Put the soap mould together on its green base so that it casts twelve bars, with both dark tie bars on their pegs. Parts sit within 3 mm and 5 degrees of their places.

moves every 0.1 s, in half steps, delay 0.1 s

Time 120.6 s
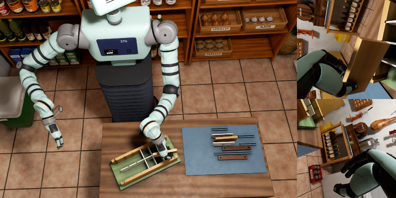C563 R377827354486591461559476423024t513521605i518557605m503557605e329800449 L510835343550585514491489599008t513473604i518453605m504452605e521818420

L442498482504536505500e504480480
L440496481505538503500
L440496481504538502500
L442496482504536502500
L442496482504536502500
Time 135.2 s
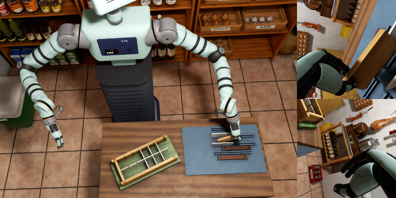C563 R377827354486591461559476423024t513521605i518557605m503557605e329800449 L603844369544590502494500600007t513470604i517449605m504450605e578801464

L452448496498504512500
L421470493496504516500
L407484490496502516500e487522491
L401494489498504517500
L401496489498504517500
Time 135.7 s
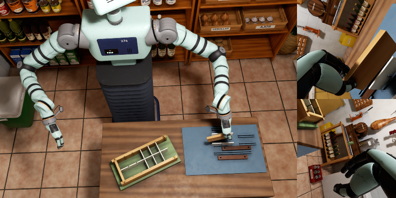C563 R377827354486591461559476423024t513521605i518557605m503557605e329800449 L582837367531595498498502600007t513470604i517449605m503450605e577802463

L407502490499504515500
L426528493498504517500
L450556495498504517500
L476574498499504515500
L495582502499504515500
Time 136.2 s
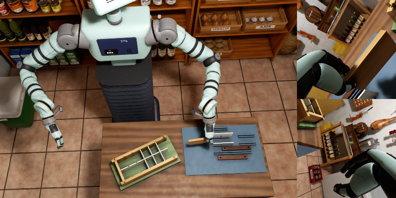C563 R377827354486591461559476423024t513521605i518557605m503557605e329800449 L564848364517598496501504600007t513470604i517449605m503450604e571811461

L500572504499504511500
L500556504497502505500
L501536503
L499520502499500502500
L499508502t499491497i500505499m500504499
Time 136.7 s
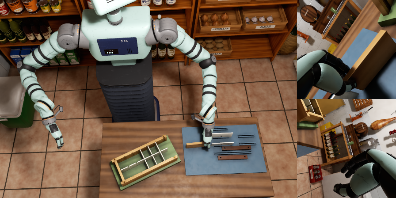C563 R377827354486591461559476423024t513521605i518557605m503557605e329800449 L564863364511599495502505600007t513470604i517449605m503450604e568815462

L501500503t498493498i500504499m500503499
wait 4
Lt500496499i500502500m500502500
Lt500500499i500500501m500501500
Lt500501500i500499500m500499500
Lt500502500i500498499m500498499
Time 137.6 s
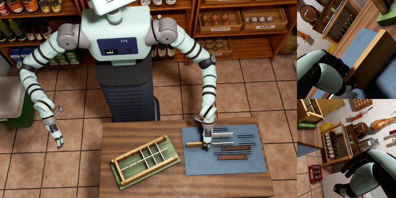C563 R377827354486591461559476423024t513521605i518557605m503557605e329800449 L564863364511599495502505600010t512471604i518448606m503449605e568815462

Lt500502500i500497499m500497499
Lt500503500i500497500m500497500
Lt500507500i500494500m500494500
Li500496500
Lt501505500i500497500m500496500
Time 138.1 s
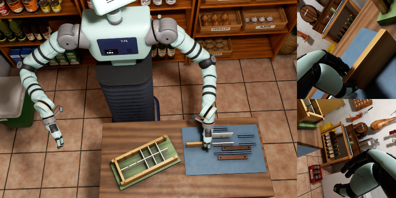C563 R377827354486591461559476423024t513521605i518557605m503557605e329800449 L564863364511599495502505600022t512477604i518443605m503443605e568815463

hold
L499492502
L499480502t500501500
L501468503
L499460502
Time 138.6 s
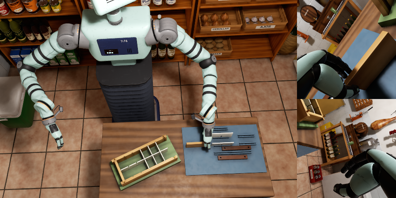C563 R377827354486591461559476423024t513521605i518557605m503557605e329800449 L564859364511599495502505600025t513480604i518442605m503442605e569814463

L499466502
hold
hold
hold
hold
L491496500501496487500t500501500i500499500m500499500
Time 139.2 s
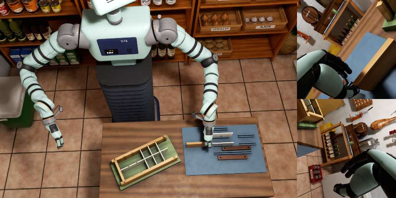C563 R377827354486591461559476423024t513521605i518557605m503557605e329800449 L564855364511599495502505600026t513480604i518442605m503442605e570813462

L482496499504494472500
L479496497506492469500i500499500
L477496496506492469500
L477496496504492468500
L480496498504492472500
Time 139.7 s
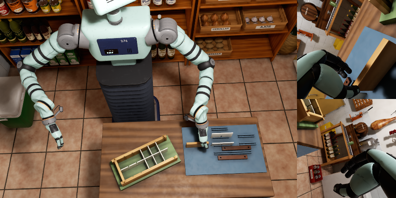C563 R377827354486591461559476423024t513521605i518557605m503557605e329800449 L560855363536593500497501600027t513480604i518441605m503441605e564818457

L488494500502496483500
hold
hold
hold
hold
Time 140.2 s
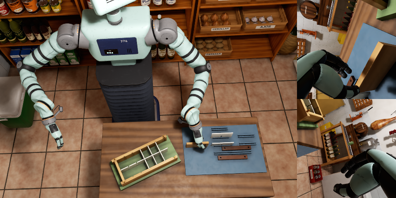C563 R377826354486591461559476423024t513521605i518557605m503557605e329800449 L558855363545589503494500600027t513480604i518441605m503441605e561819455

hold
L500500500
hold
L501498503
hold
hold
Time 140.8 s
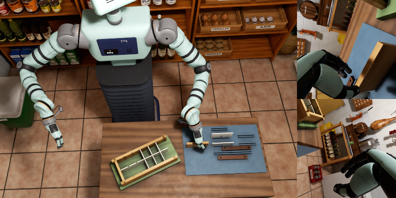C563 R377827354486591461559476423024t513521605i518557605m503557605e329800449 L558855363545589503494500600027t513480604i518441605m503441605e561819455

L500514504500502500500
L498532504500504500500
L498536504
L501530503
L501516503
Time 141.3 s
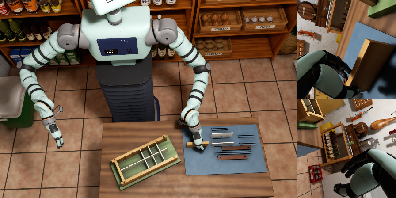C563 R377827354486591461559476423024t513521605i518557605m503557605e329800449 L558863363545589502496500600027t513480604i518441605m503441605e560820456

hold
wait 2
Lt500496500i500504500m500504500
hold
Lt500496500i500504500
Lt500496500i500504500m500504500
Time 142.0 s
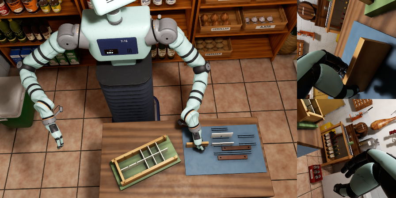C563 R377827354486591461559476423024t513521605i518557605m503557605e329800449 L558863363545589502496500600021t513478604i518444605m503444605e560821456

Li500504500
Lt500497500i500504500m500504500
Lt500497500i500505500m500504500
Lt500497500i500505500m500504500
Lt500497500i500505500m500504500
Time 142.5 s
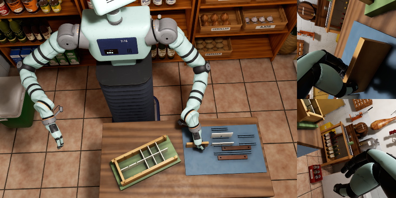C563 R377827354486591461559476423024t513521605i518557605m503557605e329800449 L558863363545589502496500600011t513473604i518450605m503449605e560821456

Lt500501500i500501500m500504500
Lm500502501
Lt500495499i500504499m500500499
Lt501489497i500507498m500500499
Lt501486496i500509497m500502498
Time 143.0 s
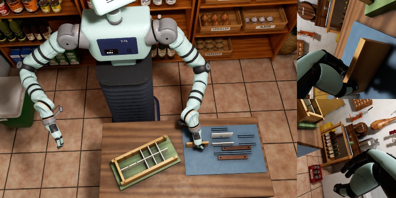C563 R377827354486591461559476423024t513521605i518557605m503557605e329800449 L558863363545589502496500600009t513474604i518452606m503451605e560821456

L499490502i499508497
L499476502i499509497m501504499
L501458503
L501442503
L499438502
